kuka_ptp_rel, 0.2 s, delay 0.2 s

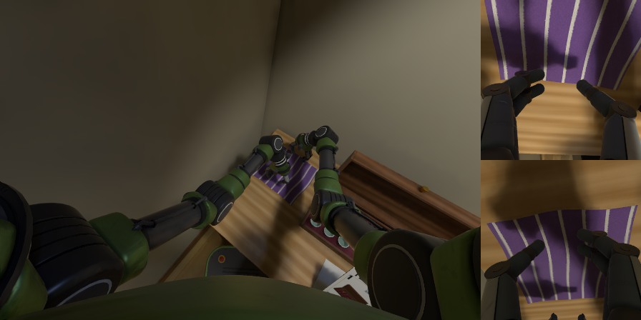R joints 12 25 59 38 -67 108, 643 -278 56, -1 0 -100, -64 -76 0, 45, tips 0 -32 146, 12 31 147, -12 31 147. L joints -35 31 52 40 -86 83, 497 -153 70, 0 0 -100, -62 -79 0, 44, tips 0 31 146, 12 -30 147, -12 -30 147. Torso joints 741. Base. Head 3 60. Camera 102 2 929, 49 3 -87, 5 -100 0

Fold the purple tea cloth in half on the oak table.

R: PTP_REL {A1 0.04, A2 0.65, A3 -2.41, A4 0.58, A5 1.33, A6 -1.29}
R: GRIP(44.9)
L: PTP_REL {A1 -0.06, A2 1.67, A3 -4.84, A4 0.41, A5 2.44, A6 -2.06}
L: GRIP(44.5)
